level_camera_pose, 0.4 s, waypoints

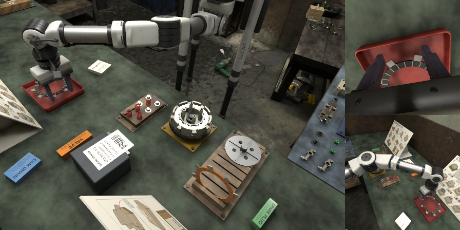R -356 573 601, 0 100 1, -65 0 -76, 61. Base. Camera 610, 5 74 67, 100 -7 0
R411643400500600501435500424061 B500500500

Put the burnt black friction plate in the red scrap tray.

R411648400500600500435500424076
